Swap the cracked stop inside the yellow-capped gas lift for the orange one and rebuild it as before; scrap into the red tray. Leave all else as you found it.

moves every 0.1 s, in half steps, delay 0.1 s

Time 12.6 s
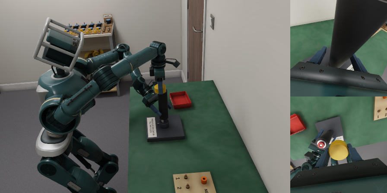C532 R502681551500600501502501400055e449631497 L510721566563550440431500428076e451674666

R488568433e490514433 L500496502
R491588451e499524449 L497476506
R494596468e506528467 L490450510
R496598479 L487430514502496502500
R495598481500498500500e519544473 L489422514504492509500
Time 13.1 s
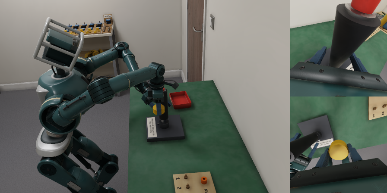C532 R499700534499600501502501400055e447635480 L509715567563550440431500428076e449669668

R495604481e522554472 L494430509507488518500
R496602479 L499448506510484524500
R497600481e518554479 L501466504511480529500e493426460
R497600481e518560479 L502472500511480529500
R497600483 L502476498513478529500
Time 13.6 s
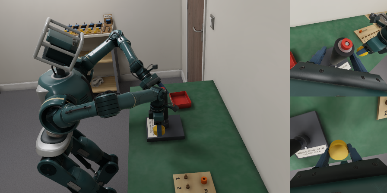C532 R498727529499600500503501400055e452648474 L507699569560564452441494419076e445648663

R498592487e516554493 L502480498513480529500
R497576493e514556492 L502480500511480530500
R498556498 L502478500511480529500
R500538500 L500476500511480529500
R500524500 L498476500511478529500
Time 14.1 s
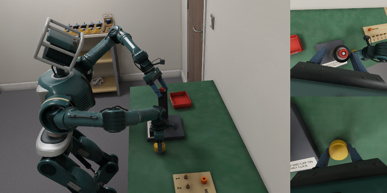C532 R498750526499600500502500400055e457663471 L508693569547583470460490409076e447640652

R500512500 L500476500511478529500
L500476498511480529500
L502476498511480529500
L502476498513480529500
L500476498513480529500
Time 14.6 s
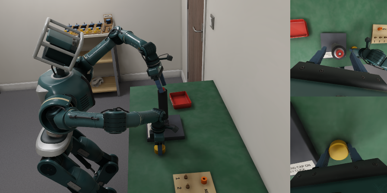C532 R498753526500600501502501400055e457664472 L508686569526595486482491402076e450637638

L498476498511480529500
L500474498511480527500
L500478498510482522500
L500486498506490513500
hold
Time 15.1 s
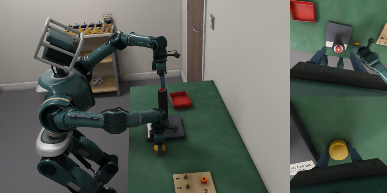C532 R498753526500600500502500400055e457664472 L507679568502600499501499400076e453638621

hold
L502502500500500500500
R500506500500500502523 L502504500500500500468
R500504500 L498520500
R500500500500500500500 L494538501
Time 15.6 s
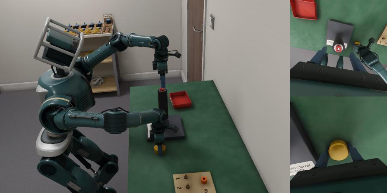C532 R498753526499600500502500400063e457665472 L507679568500600500502500400069e454639619

R500494500 L496542501e503504517
L498534502
L500518500
L500506500
hold
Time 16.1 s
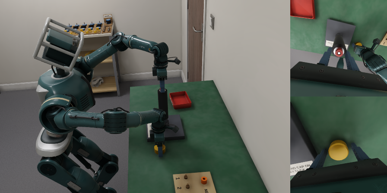C532 R498753526499600500502500400078e457664472 L506688569500600500502500400044e455640623

hold
hold
hold
R498500500
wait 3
L500500500500500500460
L500500500500500500460
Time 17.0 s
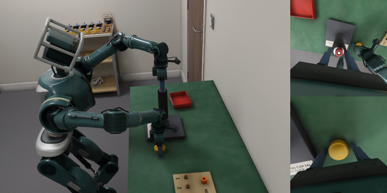C532 R498753526499600500502500400078e457664472 L506688568500600500502500400044e455640623

L500500500500500500460
L500500500500500500467
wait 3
L500496502
L500494502
L500490502
L500488502
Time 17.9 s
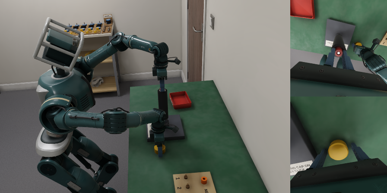C532 R498753526499600500502500400078e457664471 L506688568500600500502500400023e455640623

L500486502
L500484502
hold
L500492502
hold
hold
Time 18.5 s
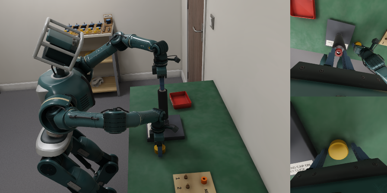C532 R498753526500600500502500400078e457664472 L506685569500600500502500400023e454640622

hold
R500476500 L502484511
R500448502 L505472525
R501426504 L508478554
R502416509 L511496581
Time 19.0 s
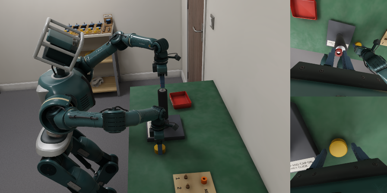C532 R498747526500600501502501400078e456662471 L507682571501600500502500400023e454639623

R503406515e487454506 L516506601
R503402519 L516514601
R504400521 L512534590e490510565
R505398519 L512558578e493518560
R505400519 L508580554e499528549
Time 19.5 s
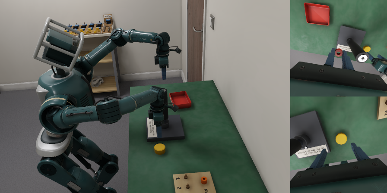C532 R499722530500600501503501400078e452651472 L510685595501600500502500400023e451640641

R504400521 L506594536e503534539
R506400523 L503600525
R507402528 L502600521
R508410542 L501602518
R511422561 L501602518
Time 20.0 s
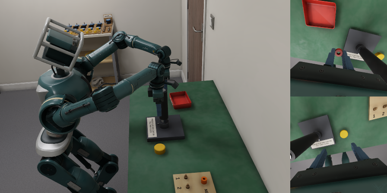C532 R500695536499600501503501400078e450641478 L512710606500600500502500400023e453650651

R515448580e513478584 L503600519e510538510
R518470591e515488594 L503600517
R519486595500502498500 L501598514
R517498593 L500594512
R514500576 L501574506
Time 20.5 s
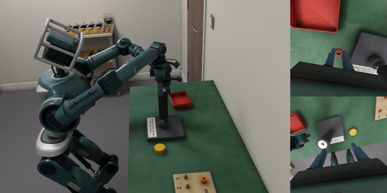C532 R503682557499600501503501400078e454637501 L513738610500600500502500400023e456662654

R510502555 L500558502
R505500527 L500538500
L498526498
hold
L500506500
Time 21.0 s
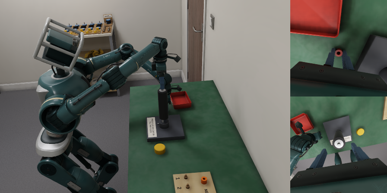C532 R505682570499600501502501400078e456639514 L513752611501600500502500400023e457669654

hold
hold
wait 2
R504500501
hold
hold
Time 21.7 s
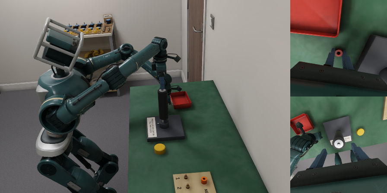C532 R506682570500600501502501400078e456639514 L513752611501600500502500400023e457669654

hold
R502518500500500500464 L500504500500500500521
R502534498 L500502500
R502538498 L500500500
R500530500
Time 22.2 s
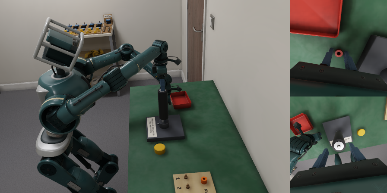C532 R506686570499600501502501400063e456641513 L513752611501600500502500400039e457669654

R500522500
R502516500
R500510500
hold
hold
R500502500498498502460 L500500500500500500532
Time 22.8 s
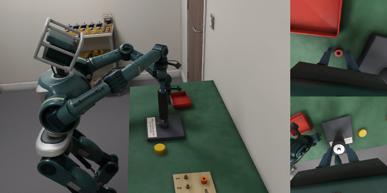C532 R506690570500600501502501400042e458642512 L513752611501600500502500400044e457669654

R500500500498498500460
R500500498500500500461
hold
hold
hold
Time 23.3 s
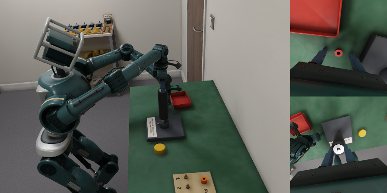C532 R506690569499600501503501400033e458642512 L513752611501600500502500400074e457669654

hold
R500498500 L500496500
R500486500 L500476500
R500472500 L502454500
R502470490 L501434496499504496500e488460508
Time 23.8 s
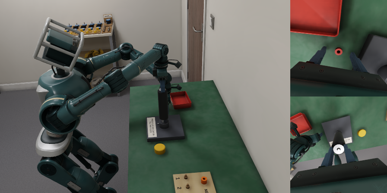C532 R506688569499600501503501400033e457642512 L513749611501600500502500400076e457668654

R507476475 L501418492498508491500e481450513
R514486448e494490468 L502408488497514483500e474448521
R520496424e495492450 L501404486496518479500e470452529
R523504411 L501402484494520477500e466454528
R526512405 L501402482495520475500
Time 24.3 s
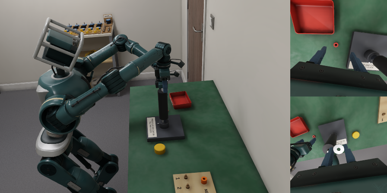C532 R510684557500600501503501400033e456640506 L513725608514599496491497400076e451656659

R525530411 L501404482495520475500
R521552421 L501404482495522475500
R516574438 L502402480495522475500
R510590457 L497404471495520475500e471468511
R508598471 L490412455496518477500e480466498
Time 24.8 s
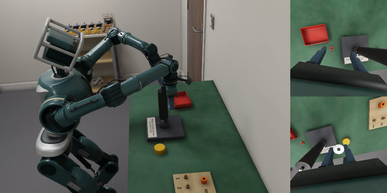C532 R515697536500600501503501400033e457645489 L513699603536592486470498404076e443647665

R506602477 L483426440497516481500e488466486
R506602479 L476450424496512487500
R506600479 L470470413497506493500
R506598479e510540490 L468488411
R506600479e509538494 L467496414
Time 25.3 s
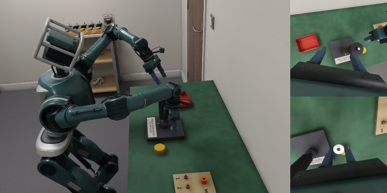C532 R517725530500600501502501400033e459656483 L506684584546586480460500408076e441638660

R506600481 L472500432
R503594484 L482500454
R501578492 L492502476
R500560498
R500540502500498500500
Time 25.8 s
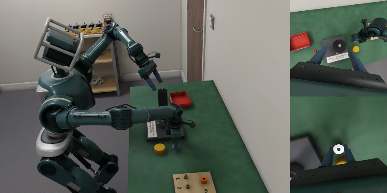C532 R518749526500600501502501400033e462668482 L501684570546586480460500408076e444634649

R500526500 L500500502
R502512500
hold
hold
hold
R500502500500500500511 L509516496
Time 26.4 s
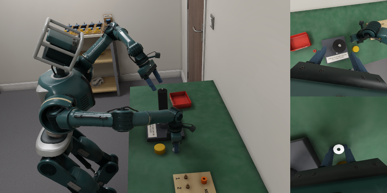C532 R518754526500600501503501400033e463671483 L501684571546586480460500408076e444634649

L518534491
L525544488e517512483
L527544489
R500500502 L522540490500500498500
L518534493
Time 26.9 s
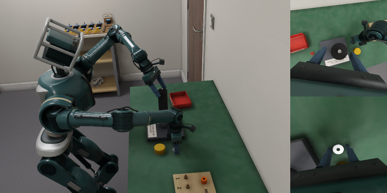C532 R518754526500600501503501400043e463671482 L506693568546587480460500408076e447637646

L511520496
hold
hold
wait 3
R498500500
hold
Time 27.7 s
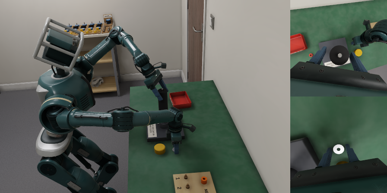C532 R518754526499600501503501400044e463671482 L508697567547586480460500408076e449639645

hold
hold
L500500500500500500460
L500500500500500500460
L500500500500502500460
L500500500500500500460
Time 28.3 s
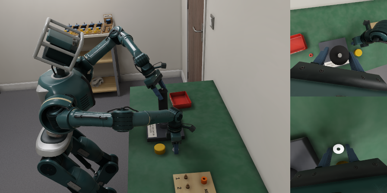C532 R518754526500600501503501400044e463671482 L508697567547586480460500408058e449639645

L500500500500500500460
L500500500500500500490
L500488500500500500490
L500466500500500500490
L502438498
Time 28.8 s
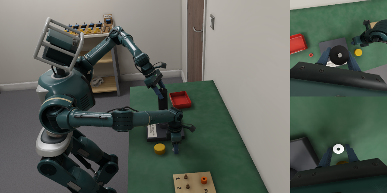C532 R518754526499600501503501400044e463671482 L508695567546586480460500408050e449639645

L502420500
L502408500e481472492
L500410500e481472490
L500422500e486476489
L500440500e489482492
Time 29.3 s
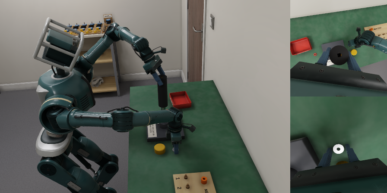C532 R518754526499600501503501400044e463671482 L508674567546587480460500408050e446633643

L502456500e493488493
L500468500e495492493
L500474500e495492495
L500474500
L500474500
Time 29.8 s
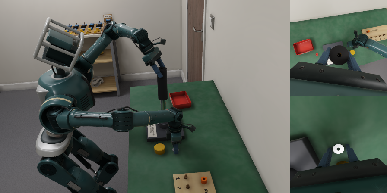C532 R518754526499600501503501400044e463671482 L508665567546586480460500408050e444630641

L500474500
L500474500
L500474500
L500474500
L500474500
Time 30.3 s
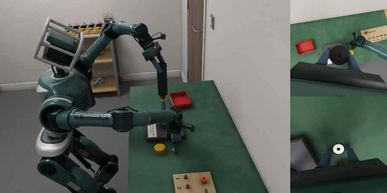C532 R518754526499600501503501400044e463671482 L508658568546586480460500408050e443629640

L500476500
L500476500
L498480500
L498488500
hold
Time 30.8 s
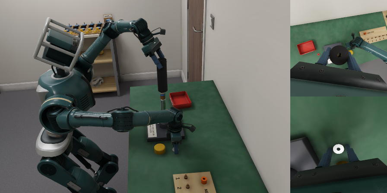C532 R518754526499600501503501400044e463671482 L508653567546586480460500408050e443627638

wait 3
L498498498
hold
L498498498
L500496498
L502496500
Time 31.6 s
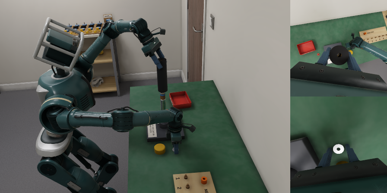C532 R518754526499600501503501400044e463671482 L508653567546586480460500408050e443627638

hold
L497498504
L493498503
hold
L494496497
